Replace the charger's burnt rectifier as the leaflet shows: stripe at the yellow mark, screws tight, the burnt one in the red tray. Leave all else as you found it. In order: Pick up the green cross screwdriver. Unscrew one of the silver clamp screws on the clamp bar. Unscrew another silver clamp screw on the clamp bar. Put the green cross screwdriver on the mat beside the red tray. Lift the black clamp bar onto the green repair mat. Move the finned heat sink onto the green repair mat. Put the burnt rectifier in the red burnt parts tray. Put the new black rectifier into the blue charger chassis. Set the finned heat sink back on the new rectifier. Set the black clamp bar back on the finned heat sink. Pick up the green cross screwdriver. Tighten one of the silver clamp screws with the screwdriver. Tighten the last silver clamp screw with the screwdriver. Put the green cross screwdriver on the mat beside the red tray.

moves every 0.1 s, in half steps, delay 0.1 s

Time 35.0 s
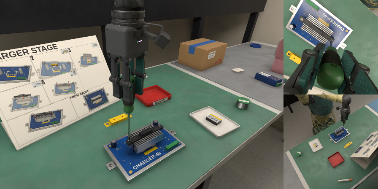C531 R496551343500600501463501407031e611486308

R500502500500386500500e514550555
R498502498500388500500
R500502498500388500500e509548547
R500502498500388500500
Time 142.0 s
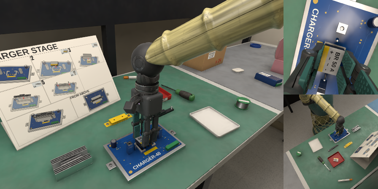C531 R507595351500599489442509581033e594480297

R502510500
R500506502
R500502506
R502500506
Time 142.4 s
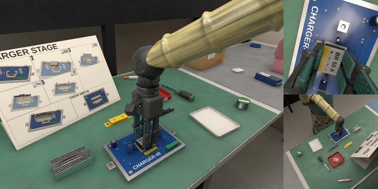C531 R508597352500599489442509581033e593480298

R502500506502500500500
R502502502506500500500
R502504500512500499500e495488482
R500506500516500499500
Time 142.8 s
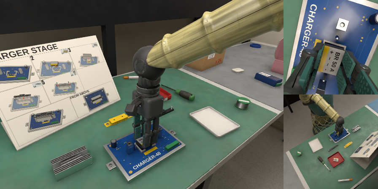C531 R508597352500600493442506581033e593479296

R500506500514500499500
R500506498508500501500
R500506498
hold
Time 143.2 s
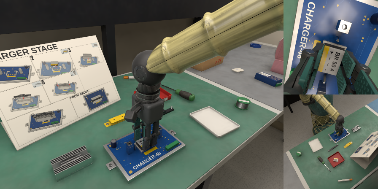C531 R508598352500600500442500582033e591477293

hold
R500504498500500500533
hold
hold
